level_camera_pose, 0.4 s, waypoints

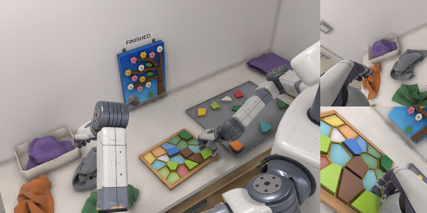R 155 992 892, 1 100 0, -65 0 76, 32, tips 15 14 124, 15 79 125, 7 44 69, -10 41 60, -22 40 54. L -213 670 626, 0 100 0, 79 0 -61, 96, tips 15 12 123, 21 -106 124, 4 -106 125, -12 -107 122, -28 -104 102. Base. Camera 1028, -3 63 77, 100 5 0
R539748473501600500435500576032t500500500i500500500m500500500r500500500l500500500 L447668407500600500579500439096t500500500i500500500m500500500r500500500l500500500 B500500500

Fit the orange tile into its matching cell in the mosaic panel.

R547741476501600500435500576039t500495500i500505500m500500505r500499505l501499505
